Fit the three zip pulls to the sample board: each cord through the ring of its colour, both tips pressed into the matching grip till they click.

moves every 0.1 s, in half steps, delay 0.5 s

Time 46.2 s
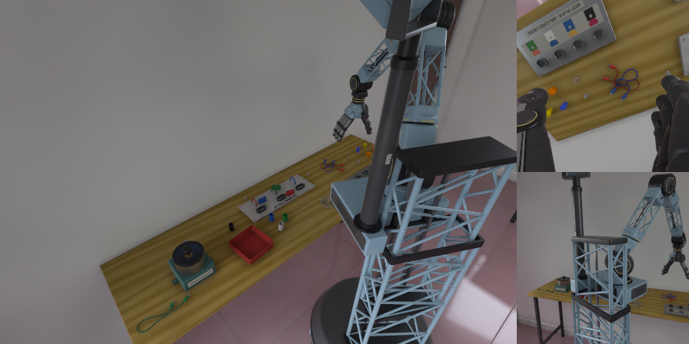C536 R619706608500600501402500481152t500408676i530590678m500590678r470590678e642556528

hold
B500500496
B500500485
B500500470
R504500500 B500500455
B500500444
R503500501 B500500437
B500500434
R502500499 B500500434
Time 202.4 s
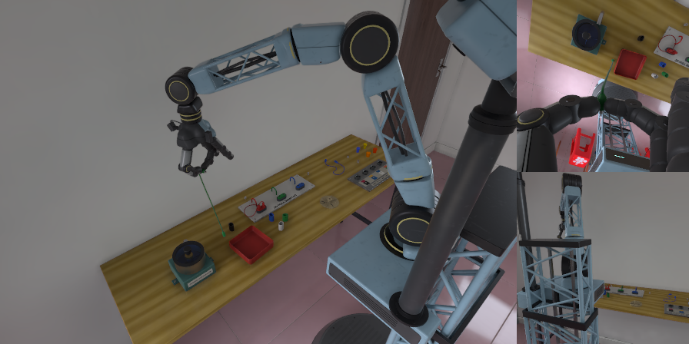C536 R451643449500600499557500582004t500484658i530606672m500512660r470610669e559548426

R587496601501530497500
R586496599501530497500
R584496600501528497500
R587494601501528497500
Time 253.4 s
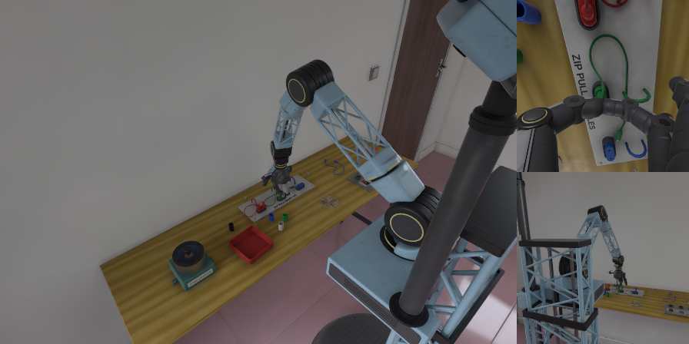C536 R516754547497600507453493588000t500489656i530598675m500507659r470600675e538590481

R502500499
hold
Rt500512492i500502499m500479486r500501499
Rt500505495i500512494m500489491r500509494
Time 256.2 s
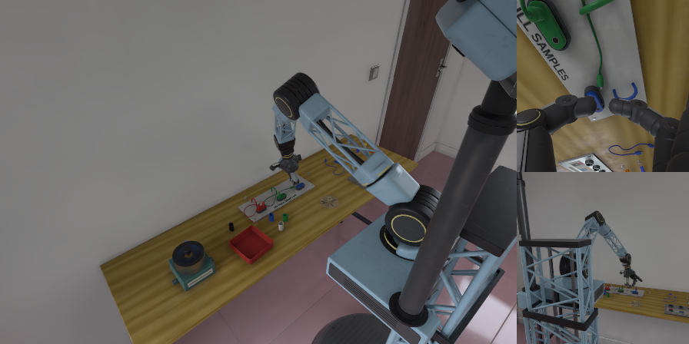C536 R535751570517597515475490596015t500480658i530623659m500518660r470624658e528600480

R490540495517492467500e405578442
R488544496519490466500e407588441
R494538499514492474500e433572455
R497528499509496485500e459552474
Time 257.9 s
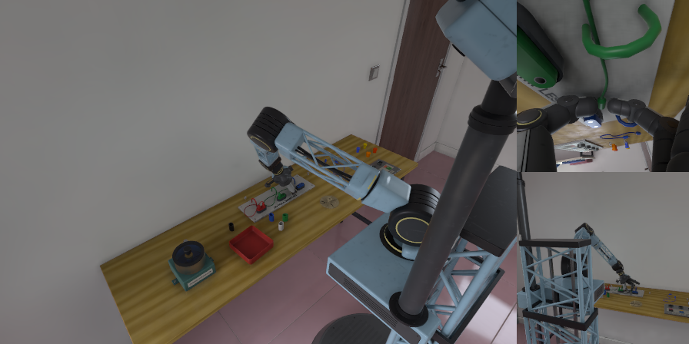C536 R533764569540586531464484592009t500483657i530622660m500515660r470624658e505622467

Rt500502499i500498502r500496504
Ri500497502m500497499r500497502
Rr500497502
Ri500498501
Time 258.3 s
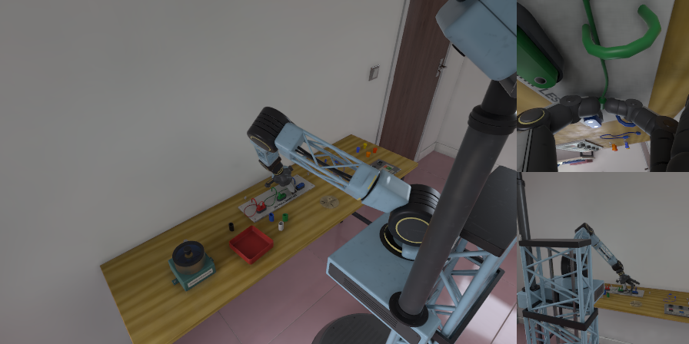C536 R533764569540586531464484592005t500484658i530622660m500512661r470624658e505622467

Ri500495503
Ri500494504r500504497
R500500500
R500494500
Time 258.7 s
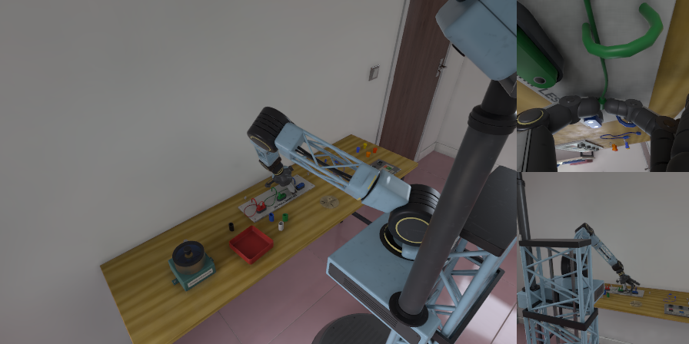C536 R534764569540586531464484592005t500484657i530618663m500512660r470616664e505622467

R500486500
R500474500
R500470500
R500474500
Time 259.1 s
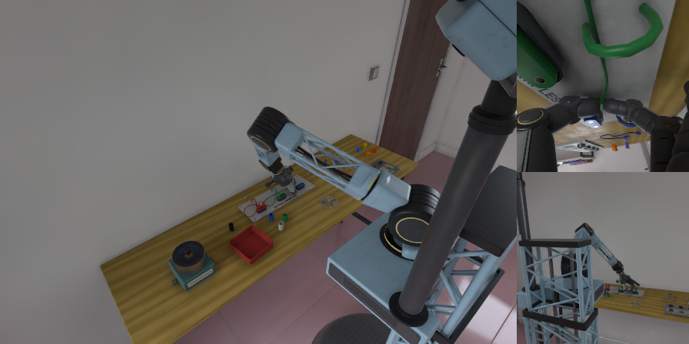C536 R534764569540586531464484592005t500484657i530613666m500512660r470613667e505622467

R500484500
hold
R500498500
hold
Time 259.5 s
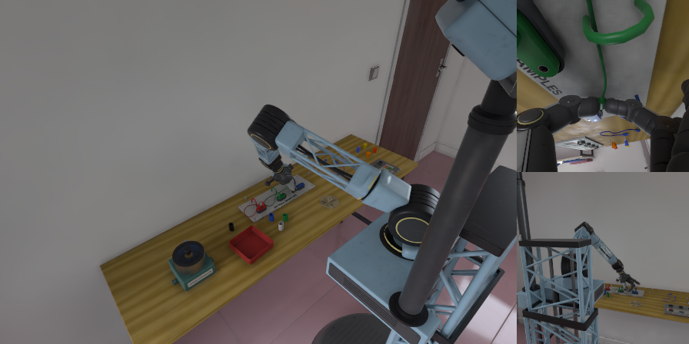C536 R534760569540586531464484592005t500484657i530611667m500512660r470615665e506619467

hold
R501498497494498509500i500499501m500496498
R500496496487498520500t500504498i500496503m500493496r500500499
R504492495481496529500t500506497i500492505m500490495r500498502e585430564
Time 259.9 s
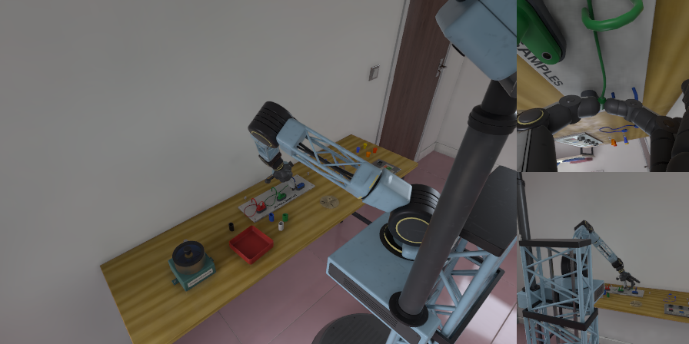C536 R534757569540586531464484592005t500484657i530611667m500512660r470615665e507616466

R503492493477496534500t500508496i500492505m500488493r500496503e598430570
R499492491476494537500t500510495i500492504m500485491r500497502e609436572
R500492493477494539500t500511494i500493504m500483490r500497502e613446572
R502492492477496539500t500512493i500494503m500481488e614458569
R500490493477496539500t500513492i500494503m500480487r500497502e609468565
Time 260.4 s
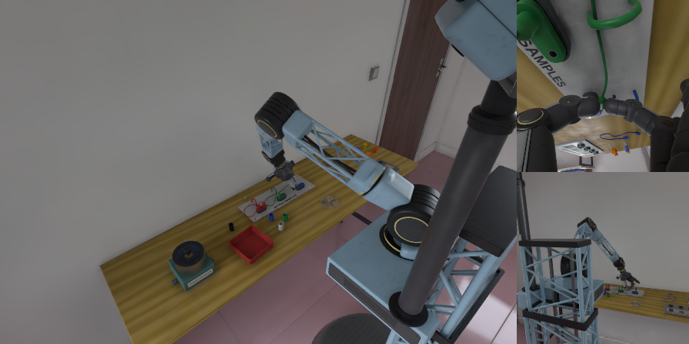C536 R533757568532591526464487592005t500484657i530610668m500512660r470613666e512611470

R499490491477494541500m500479487e608480564
R501490490474494545500e605494563
R501490490474494548500e597510561
R499488491471494555500e588526562
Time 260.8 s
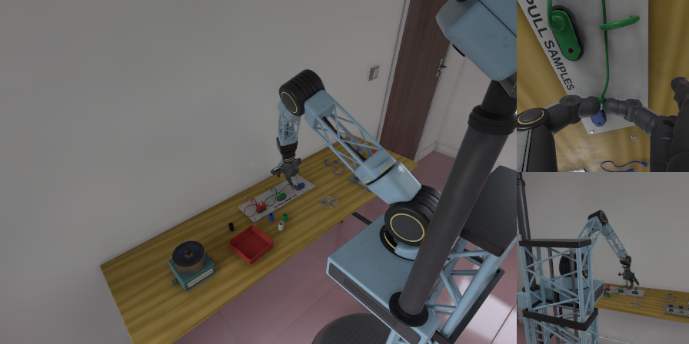C536 R533756566507599511463492592004t500484658i530600674m500512660r470609669e533599484

R500488488470494560500e576546565
R500488488469494563500e573564569
R500488488469494563500e587576572
R501492490471494559500e595582569
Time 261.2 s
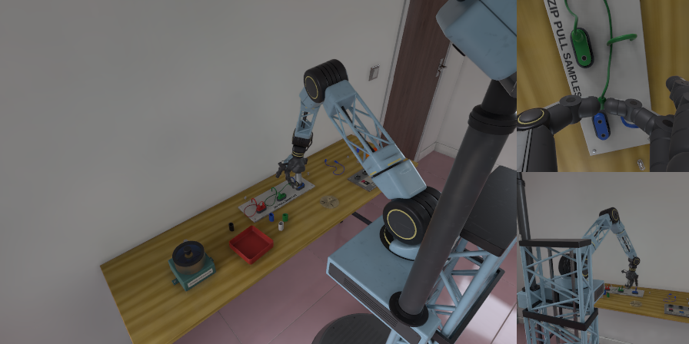C536 R532754564478597494460497592004t500484658i530595676m500512661r470607671e553594497

R502496492475496554500e590584561
R500504493481498541500
R501512494489498524500
R501510497495500510500
